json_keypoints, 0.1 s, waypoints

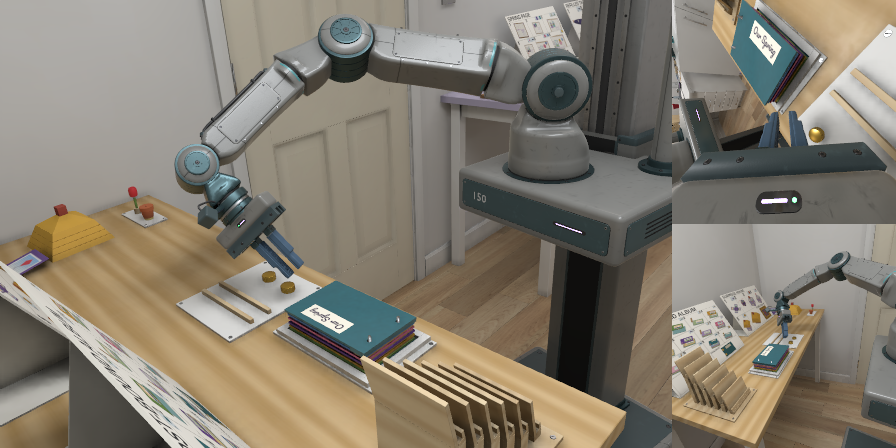R 577 -103 73, -38 58 -72, 64 -40 -65, 14. Base. Camera 939 646 515, -47 -78 -41, -83 55 -9
{"arm": {"points": [622.6, -172.1, 159.5, 566.2, -96.3, 83.5, 587.9, -109.8, 61.5]}, "base": [0.0, 0.0, 0.000]}

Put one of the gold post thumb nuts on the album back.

{"arm": {"points": [601.4, -153.9, 172.0, 558.1, -115.4, 65.5, 587.7, -127.2, 54.6]}, "base": [0.0, 0.0, -0.001]}
